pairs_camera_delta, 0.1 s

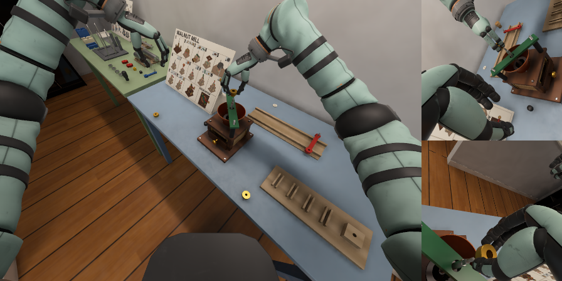R 76 -160 462, 0 59 81, -100 0 0, 17, tips 13 25 104, 18 53 105, 4 56 105. L -163 -227 409, 1 60 80, -98 14 -10, 29, tips 13 -19 105, 18 -60 105, 3 -60 105. Base. Head 0 43. Camera 514, 0 -60 -80

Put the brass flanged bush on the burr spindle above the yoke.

R: position x=+2 y=+5 z=+3 rotation rx=+1.4 ry=-0.8 rz=+0.6 grip=-15 thumb thumb_x=+0 thumb_y=+9 thumb_z=-2 index index_x=+0 index_y=-4 index_z=-1 middle middle_x=+0 middle_y=-5 middle_z=-2 | L: position x=+0 y=+0 z=+0 grip=+1 thumb thumb_x=+0 thumb_y=+0 thumb_z=+0 index index_x=+0 index_y=+0 index_z=+0 middle middle_x=+0 middle_y=+0 middle_z=+0 | base forward=+0 left=+0 turn_left=+0.0
